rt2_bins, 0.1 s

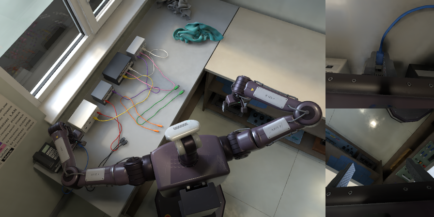R 329 -335 233, 0 0 -100, 0 100 0, 110. L 407 581 46, 1 1 -100, -74 68 0, 14. Base. Camera -211 77 1561, 43 -2 -90, -23 -97 -8

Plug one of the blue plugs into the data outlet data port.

0 128 128 128 128 128 128 0 129 129 128 128 128 128 254 128 128 128
